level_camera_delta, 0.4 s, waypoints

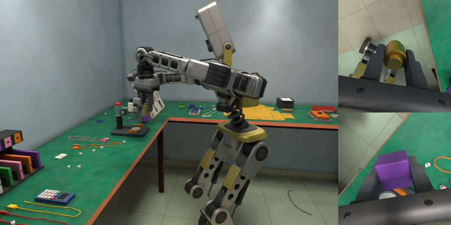R -142 391 1332, 0 100 0, -73 0 -68, 41. L -93 243 982, 0 100 0, -68 0 73, 30. Base. Camera 540, 0 26 97, 100 1 0

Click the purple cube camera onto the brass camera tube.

R500500499500500500490 L501500499500500500470 B399507419
